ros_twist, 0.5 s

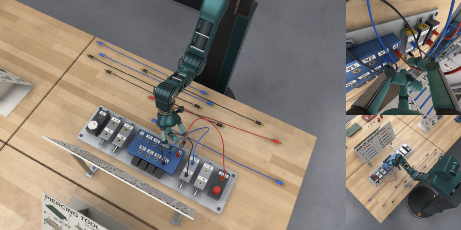R 588 85 113, 49 57 -66, 36 56 75, 30, tips 0 30 106, 17 10 153, -18 10 152. Base. Camera 975 245 1233, -40 -19 -90, -46 89 2

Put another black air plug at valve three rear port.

twist: {linear: {x: -0.101, y: 0.003, z: 0.114}, angular: {x: 0.75, y: -0.14, z: -0.70}}
gripper: {position: 0.030}
thumb: {thumb_x: 0.000, thumb_y: 0.000, thumb_z: 0.000}
index: {index_x: 0.000, index_y: 0.000, index_z: 0.000}
middle: {middle_x: 0.000, middle_y: 0.000, middle_z: 0.000}
cmd_vel: {linear: {x: 0.000, y: 0.000}, angular: {z: 0.000}}
